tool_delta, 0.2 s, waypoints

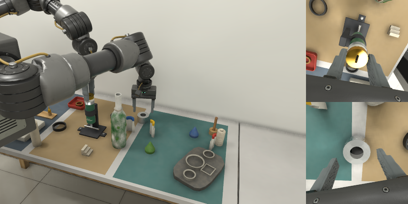R -10 647 1019, 1 100 1, -100 1 3, 73. L -234 518 908, 0 100 0, -24 0 -97, 38. Base. Camera 710, 3 51 86, 100 -5 0

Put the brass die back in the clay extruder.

R501500520 L500500500500500500492
